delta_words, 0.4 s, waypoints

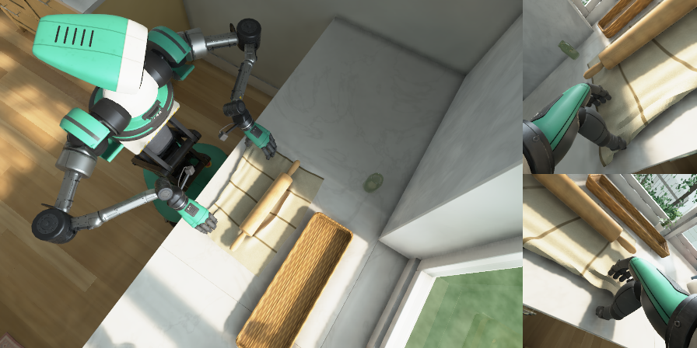R -233 1152 274, 1 100 -1, 83 -1 -56, 69, tips 15 5 124, 21 88 125, 4 89 126, -12 89 121, -27 87 110. L -34 1152 542, 1 100 -2, -84 2 54, 86, tips 15 7 123, 21 -93 125, 4 -94 125, -13 -94 121, -28 -95 107. Base. Camera 2082, -2 93 36, 100 2 0

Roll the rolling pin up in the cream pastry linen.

R left 6 up 16 away 4 tipaway 1 close 20t500508500i500490500m500490500r500490500l499495500 L left 6 up 13 away 4 tipaway 0 close 32t500482501i500513500m500515500r500514500l500512502 B500501500
